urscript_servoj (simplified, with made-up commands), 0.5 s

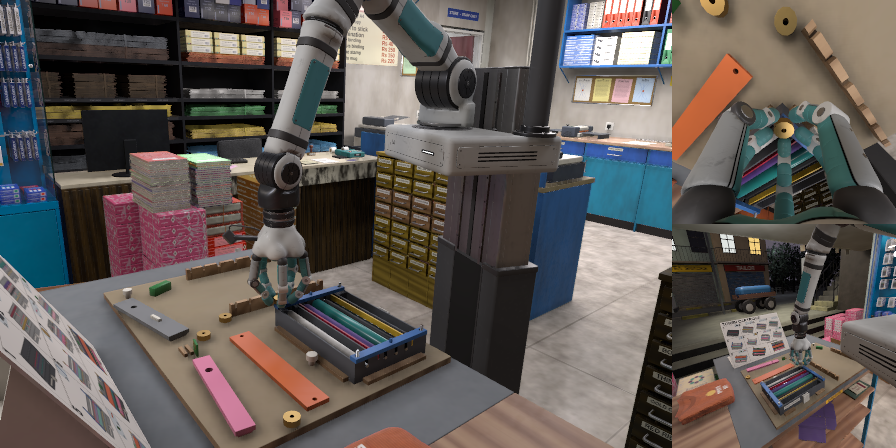R joints -24 50 107 0 23 -169, 507 195 78, 0 -1 -100, -98 -22 0, 30, tips 0 -23 147, 22 -7 146, 13 18 147, -13 19 147, -22 -7 146. Torso joints 886. Base. Camera 689 1080 485, -30 -91 -27, -95 31 2
servoj([-0.4108, 0.8748, 1.8757, -0.0063, 0.3940, -2.9465])
rq_move(207)
set_thumb([0.000, -0.023, 0.147])
set_index([0.022, -0.007, 0.146])
set_middle([0.013, 0.018, 0.147])
set_ring([-0.013, 0.019, 0.147])
set_little([-0.022, -0.007, 0.146])
set_torso([0.886])
set_base([0.000, 0.000, 0.0000])

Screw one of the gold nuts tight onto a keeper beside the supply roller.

servoj([-0.4094, 0.8785, 1.8748, -0.0013, 0.3878, -2.5918])
rq_move(243)
set_thumb([0.000, -0.019, 0.146])
set_index([0.015, -0.004, 0.146])
set_middle([0.012, 0.016, 0.147])
set_ring([-0.011, 0.015, 0.146])
set_little([-0.015, -0.004, 0.147])
